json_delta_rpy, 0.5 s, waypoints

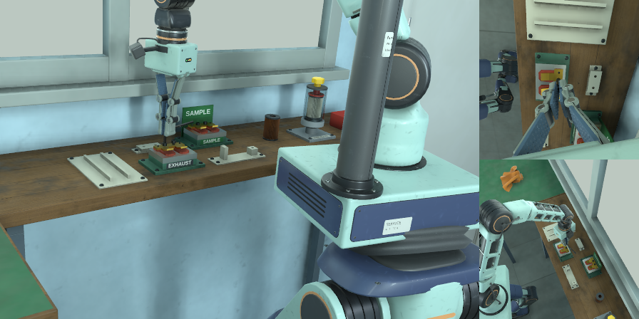R 423 263 86, 1 1 -100, 85 52 1, 4. Camera -705 610 454, 85 -40 -35, -39 -92 8

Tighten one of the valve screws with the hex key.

{"arm": {"position": {"x": -5.5, "y": 0.5, "z": -1.2}, "rotation": {"roll": 0.2, "pitch": 0.5, "yaw": -66.1}, "grip": 0.00}}
